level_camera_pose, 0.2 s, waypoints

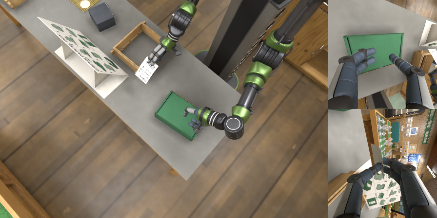R -12 961 520, -65 31 -70, -21 -95 -23, 0, tips 0 -8 144, 12 6 146, -12 6 147. L 164 984 247, -42 90 15, -67 -42 62, 29, tips 0 24 146, 12 -23 146, -12 -23 147. Base. Camera 1167, 5 96 28, 100 -5 0
R497740380435531430479405477000t500500500i500500500m500500500 L541746312458590515433458562029t500500500i500500500m500500500 B500500500

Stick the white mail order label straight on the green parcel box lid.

R513742363435531431479405477000t500505497i500495498m500495498 L546753307458587527429450549030m500499500
